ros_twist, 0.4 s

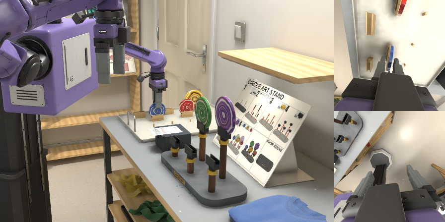R 336 -254 429, 0 0 -100, 0 -100 0, 94. L 218 635 84, 0 0 -100, 57 -82 0, 24. Base. Camera 707 -1243 665, -22 93 -30, 97 23 0

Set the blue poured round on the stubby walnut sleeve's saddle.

right_twist: {linear: {x: 0.000, y: 0.000, z: 0.000}, angular: {x: 0.00, y: 0.00, z: 0.00}}
right_gripper: {position: 0.094}
left_twist: {linear: {x: 0.000, y: 0.001, z: -0.001}, angular: {x: 0.00, y: 0.00, z: 0.00}}
left_gripper: {position: 0.001}
cmd_vel: {linear: {x: 0.000, y: 0.000}, angular: {z: 0.000}}
